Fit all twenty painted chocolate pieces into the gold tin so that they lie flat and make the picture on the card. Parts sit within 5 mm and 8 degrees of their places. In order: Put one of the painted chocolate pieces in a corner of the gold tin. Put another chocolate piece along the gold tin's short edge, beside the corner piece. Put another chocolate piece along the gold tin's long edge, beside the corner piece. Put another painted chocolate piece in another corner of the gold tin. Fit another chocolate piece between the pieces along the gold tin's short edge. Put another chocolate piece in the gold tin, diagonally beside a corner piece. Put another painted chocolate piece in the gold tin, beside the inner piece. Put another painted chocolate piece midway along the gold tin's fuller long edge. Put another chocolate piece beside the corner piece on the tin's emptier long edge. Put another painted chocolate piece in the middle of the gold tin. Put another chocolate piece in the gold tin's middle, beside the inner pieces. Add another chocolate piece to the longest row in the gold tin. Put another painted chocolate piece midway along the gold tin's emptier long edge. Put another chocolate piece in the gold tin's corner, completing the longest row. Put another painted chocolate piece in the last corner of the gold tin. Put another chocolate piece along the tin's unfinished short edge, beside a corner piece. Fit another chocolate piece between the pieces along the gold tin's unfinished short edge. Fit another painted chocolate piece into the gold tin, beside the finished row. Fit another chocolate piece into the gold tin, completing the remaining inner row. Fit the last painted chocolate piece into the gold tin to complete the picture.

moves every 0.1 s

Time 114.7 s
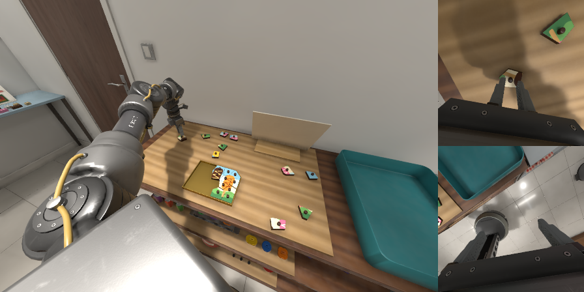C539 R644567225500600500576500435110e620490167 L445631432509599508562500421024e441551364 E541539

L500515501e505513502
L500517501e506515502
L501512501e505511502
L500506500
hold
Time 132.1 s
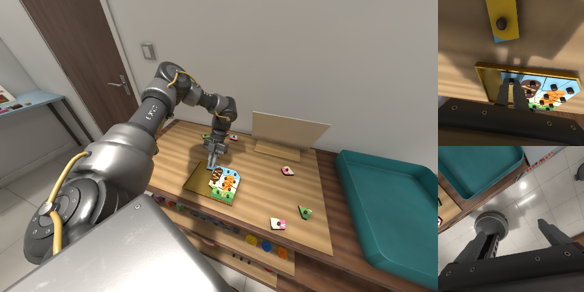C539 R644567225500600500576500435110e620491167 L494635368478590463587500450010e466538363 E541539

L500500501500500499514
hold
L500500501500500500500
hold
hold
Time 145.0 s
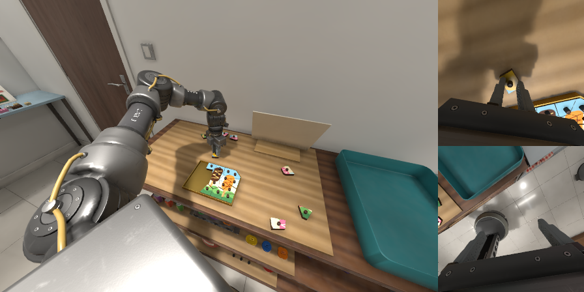C539 R644567225500600500576500435110e620490167 L500637393500600500562500422024e451544364 E541539

hold
hold
L500500500
hold
L500500500500500500497
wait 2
L500488500500497500500
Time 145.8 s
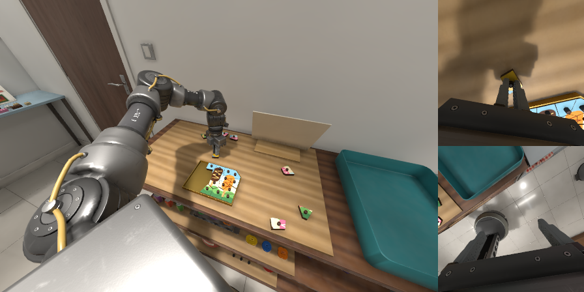C539 R644567225500600500576500435110e620490167 L500638393500600500562500422011e452544364 E541539

L499478500500493500500
L498479497500488500500
L495488494500483500500
L493492491500480500500
L492493490500479500500
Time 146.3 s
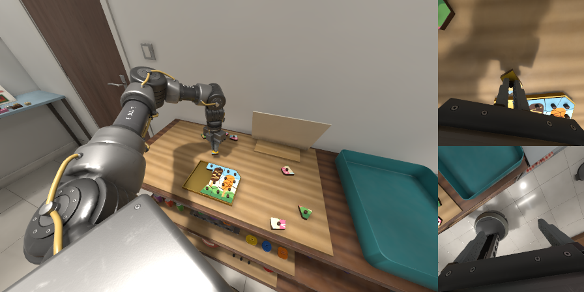C539 R644567225500600500576500435110e620490167 L498630391500600500578500437011e447541364 E541539

L491493488500479500500
L490494487500479500500
L490495487500480500500
L489498486500479500500e485498497
L489500487500479500500e488495497
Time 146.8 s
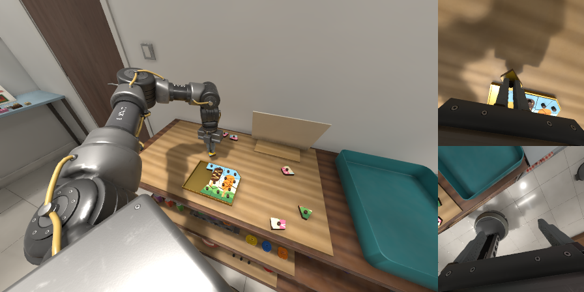C539 R644567225500600500576500435110e620490167 L493627385500600501595500469011e440541362 E541539

L489501486499479500500e487493496
L489502486499479500500
L489502486500479500500
L490502487500479500500
L490502487499480500500
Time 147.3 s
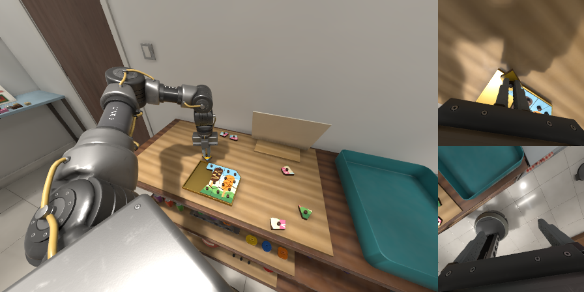C539 R644567225500600500576500435110e620490167 L488628378500600501600500505011e433540361 E541539

L490501488499479500500
L492501489500479500500
L494500492500481500500
L495501494500485500500
L497502497500491500500
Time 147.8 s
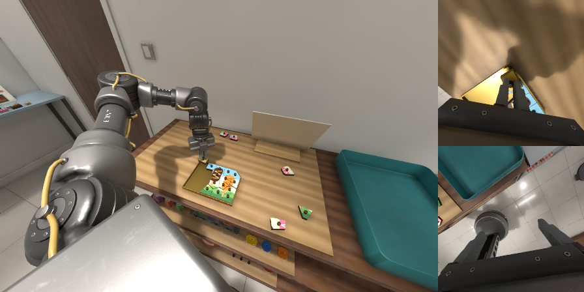C539 R644567225500600500576500435110e620490167 L484629374500600500593500537011e428542360 E541539

L499504498
hold
L500501500
hold
hold
L500505500501500501500
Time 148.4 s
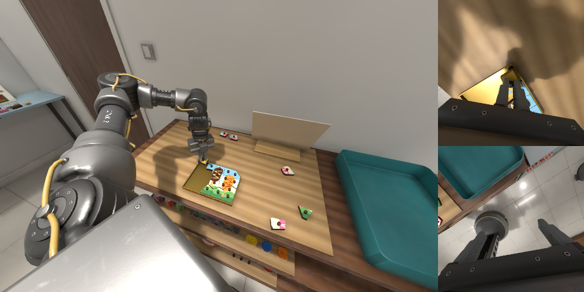C539 R644567225500600500576500435110e620490167 L484630373500600500592500540011e428543360 E541539

L500509500502500502500
L500512500502500501500
L500511500
L500510501
L501507502
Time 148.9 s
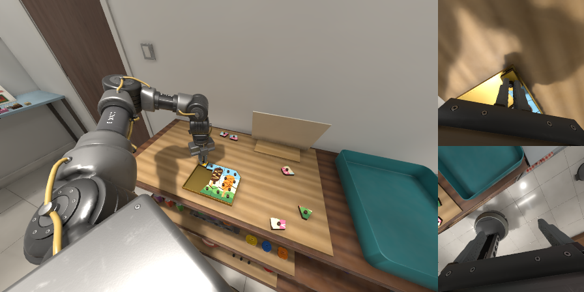C539 R644567225500600500576500435110e620490167 L484635374499600502592500540011e429545360 E541539

L501504501
L501502501
hold
hold
L500501501501500500514
hold
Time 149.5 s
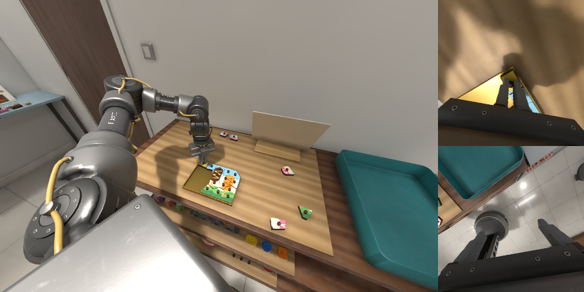C539 R644567225500600500576500435110e620491167 L484636374499600502592500540011e430546361 E541539

hold
L501500500
hold
hold
hold
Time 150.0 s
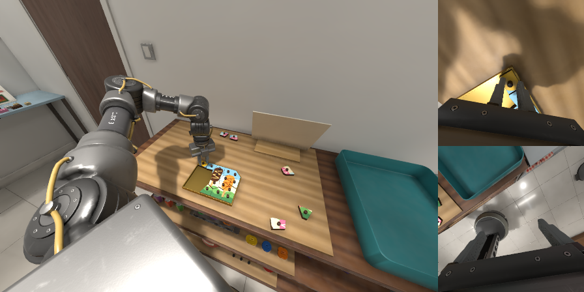C539 R644567225500600500576500435110e620490167 L484636374499600503592500540025e430546361 E541539

hold
L499491500500503500500e499491498
L499483502500507500500e499489498
L500481510501512500500e499490498
L499487521501516501500e503494500
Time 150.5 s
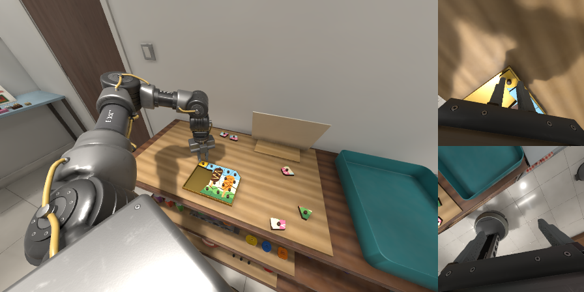C539 R644567225500600500576500435110e620490167 L484631376499600504596500530025e429543360 E541539

L498492534501519501500e507495501
L498495543502520500500
L498497547502521500500
L498499547502521500500
L499499548502521500500
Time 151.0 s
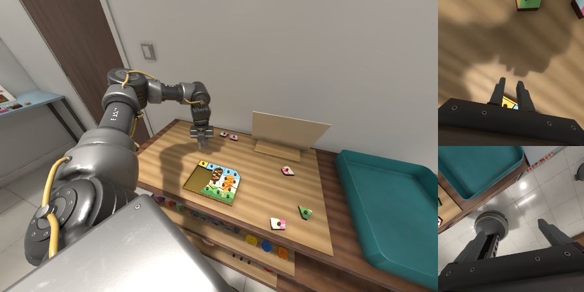C539 R644567225500600500576500435110e620491167 L483629398501600506600500495025e434541361 E541539

L498500548503520500500
L499500548503520500500
L498500548503521500500
L499501548502521499500e533510506
L498502547502521499500e539516506
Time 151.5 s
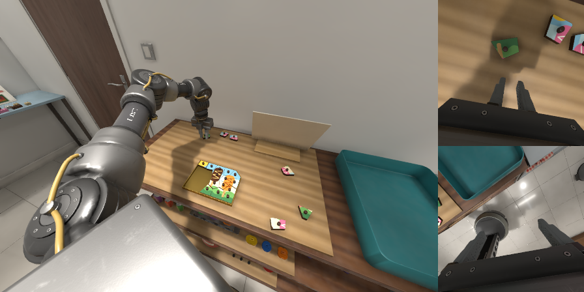C539 R644567225500600500576500435110e620491167 L482629421504600508592500460025e447543364 E541539

L499504542502521499500e545522505
L499505536502520500500e553526502
L500504527502518499500e547526500
L501502520502515499500
L500502512502509500500
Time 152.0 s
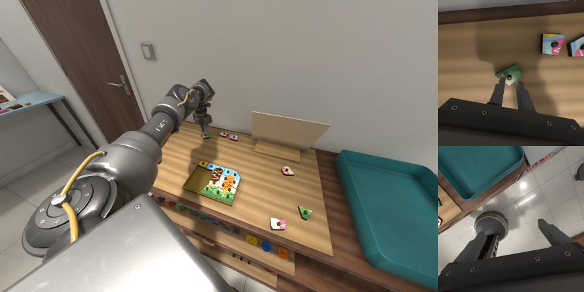C539 R644567225500600500576500435110e620491167 L482631435508599509576500435025e469554365 E541539

L500503505501504500500
L500503501
L500502500
hold
hold
hold
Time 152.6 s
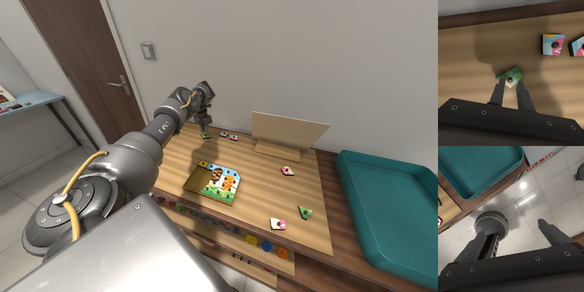C539 R644567225500600500576500435110e620491167 L482632436508599509575500433025e471556365 E541539

hold
hold
L499500500
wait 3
L500508501
L500515501
L499517501
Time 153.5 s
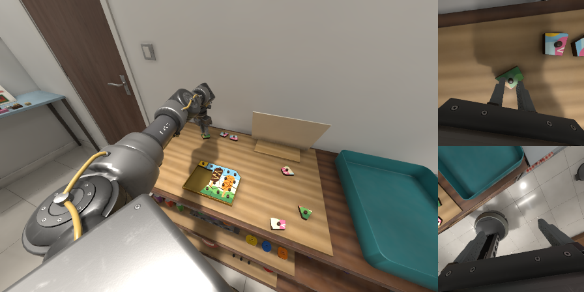C539 R644567225500600500576500435110e620491167 L482635436508599509574500433025e471558365 E541539

L499511501
L500505500
hold
L500500500
L500500500500500500484
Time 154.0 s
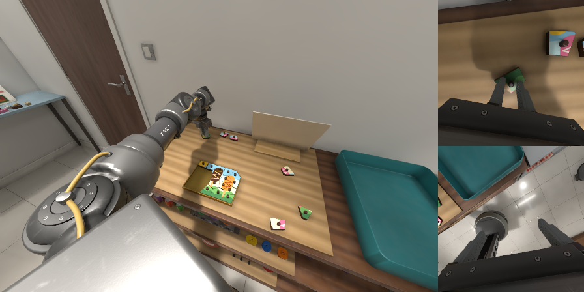C539 R644567225500600500576500435110e620491167 L482638437508599509575500433025e471560365 E541539

hold
hold
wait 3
L500500500500500500497
hold
hold
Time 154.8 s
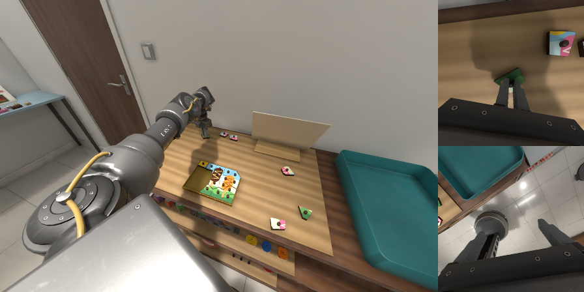C539 R644567225500600500576500435110e620491167 L482638436508599509575500433010e471561364 E541539

L499488500500497500500
L499478499500492500500
L499477495501487500500
L499486488500483500500
L498490482499481500500
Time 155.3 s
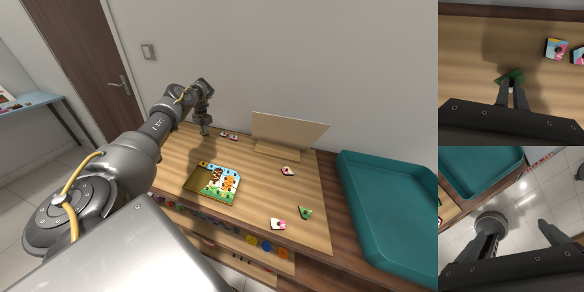C539 R644567225500600500576500435110e620491167 L481630434506599511586500449010e467554365 E541539

L497491478499480500500
L497491476500480500500
L498493474500479500500e459488497
L498496473500479500500e468487496
L498499472500479500500e474489496
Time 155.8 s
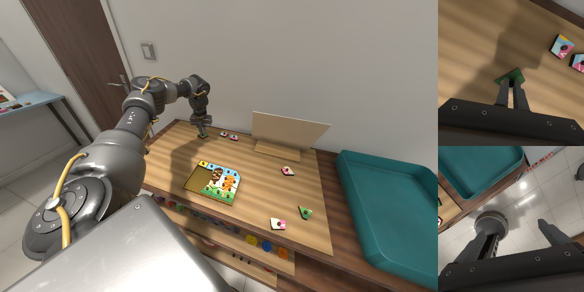C539 R644567225500600500576500435110e620490167 L480627422502599513598500482010e446547364 E541539

L498500473500479500500e479491496
L497501473499479500500e482494496
L497501473499479500500e484495496
L498500472499479499500e486493496
L498499473500479500500e487494496
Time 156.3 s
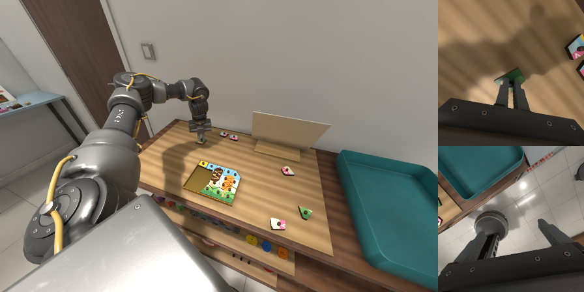C539 R644567225500600500576500435110e620490167 L479627408498599513598500518010e437544362 E541539

L497500473500479500500e489493496
L497500473499479500500e492494497
L497500473499479500500e492496497
L498500473499479500500e492496497
L498500473500479500500e495493497
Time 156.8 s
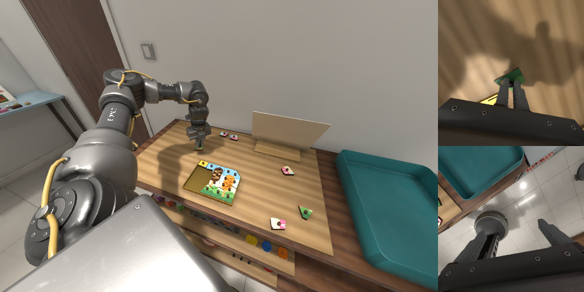C539 R644567225500600500576500435110e620490167 L478627395494599511586500552010e432541360 E541539

L498500472500479500500e497494498
L498499472500479500500e495497498
L498499473499479500500e495496498
L497500473499479500500e498493498
L497500473499479500500e498494498
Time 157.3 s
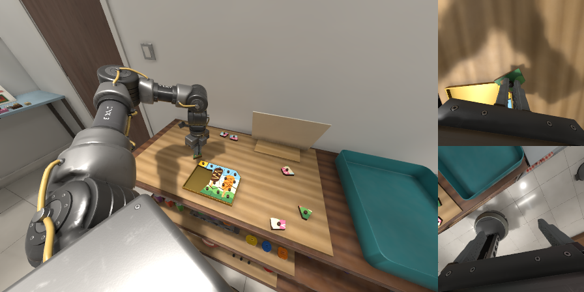C539 R644567225500600500576500435110e620491167 L476628381490599508562500579010e430539359 E541539

L498500472500478500500e496496498
L498500472500478500500
L498500473499479500500
L498500473499479500500
L497500473499479500500e500493498
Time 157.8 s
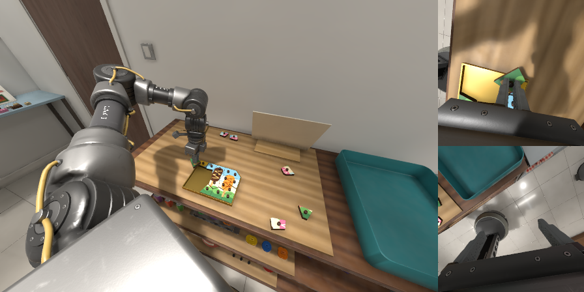C539 R644567225500600500576500435110e620490167 L475627367488599504529500596010e428538359 E541539

L498500473500479500500e500491498
L498499472500479500500e500493498
L498500472499479500500
L498501473499479500500
L498502473500479500500
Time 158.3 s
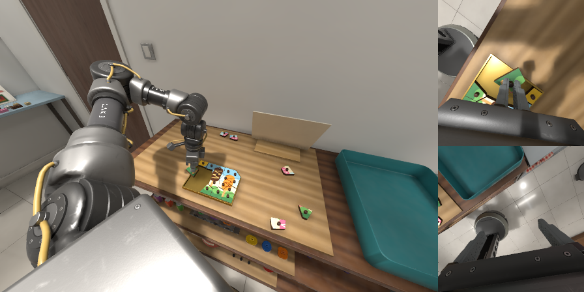C539 R644567225500600500576500435110e620490167 L474627354488599499493500600010e428535358 E541539

L498503473500479500500
L498502475499479500500
L499502479499479500500
L499501484500481500500
L500502489500485500500
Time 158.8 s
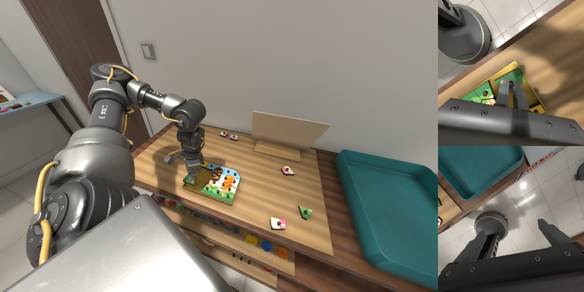C539 R644567225500600500576500435110e620490167 L474628344488599495460500592010e427537358 E541539

L500503494500491500500
L500504497
hold
hold
hold
L500505500
